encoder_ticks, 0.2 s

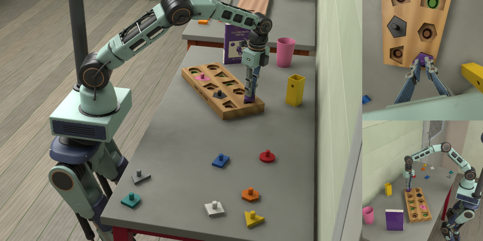R joints -10 46 30 73 -19 68 70, 547 285 993, -6 3 -100, 50 87 0, 14. Torso joints 378. Base. Camera 677 -1547 1949, -19 84 -52, 98 22 1
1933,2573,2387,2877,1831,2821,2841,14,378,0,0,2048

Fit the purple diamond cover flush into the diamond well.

1934,2574,2387,2878,1832,2820,2840,11,378,0,0,2048
